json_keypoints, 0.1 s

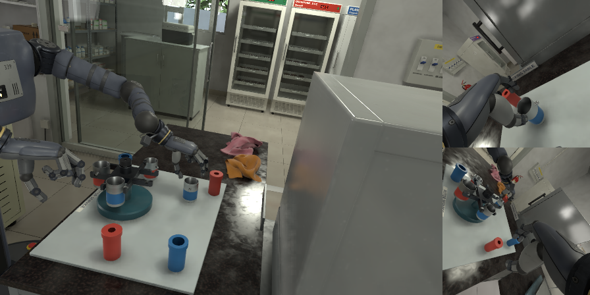R 526 -270 227, 34 6 -94, 53 81 24, 52, tips 15 13 124, 24 80 125, 6 80 125, -10 40 66, -21 39 59. L 703 113 114, 31 6 -95, -93 -18 -31, 61, tips 15 -9 125, 24 -85 126, 6 -86 125, -10 -40 66, -21 -39 60. Camera 935 -724 599, -16 90 -40, 97 23 13
{"right": {"points": [485.0, -276.5, 340.0, 506.3, -299.0, 218.6, 545.0, -240.4, 236.1], "thumb": [14.9, 13.0, 124.4], "index": [23.6, 80.3, 125.1], "middle": [6.3, 80.5, 125.1], "ring": [-9.8, 40.1, 66.1], "little": [-21.4, 39.0, 59.4]}, "left": {"points": [666.4, 105.6, 227.4, 665.4, 105.5, 100.7, 741.4, 120.0, 126.3], "thumb": [14.8, -8.9, 124.6], "index": [24.0, -85.0, 125.5], "middle": [5.9, -85.8, 125.5], "ring": [-9.8, -40.2, 66.2], "little": [-21.4, -38.6, 59.9]}}

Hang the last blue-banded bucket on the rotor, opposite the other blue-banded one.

{"right": {"points": [485.0, -276.4, 340.0, 506.4, -298.8, 218.6, 544.9, -240.4, 236.1], "thumb": [14.7, 12.8, 124.5], "index": [23.6, 80.1, 125.1], "middle": [6.3, 80.3, 125.0], "ring": [-9.8, 40.1, 65.6], "little": [-20.7, 39.1, 58.9]}, "left": {"points": [666.5, 105.6, 206.2, 665.1, 105.5, 79.4, 742.1, 119.7, 105.3], "thumb": [14.9, -8.2, 124.5], "index": [24.0, -85.5, 125.5], "middle": [5.9, -86.3, 125.5], "ring": [-9.9, -40.2, 65.5], "little": [-21.0, -39.1, 59.6]}}
